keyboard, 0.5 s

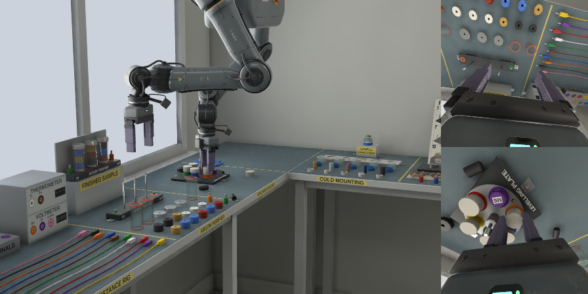R -55 606 2689, 0 100 0, 57 0 -82, 34. L -251 416 2158, 0 100 0, -42 0 -91, 94. Base. Camera 662, 0 19 98, 100 1 0

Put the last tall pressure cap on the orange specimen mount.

R> f3 z13
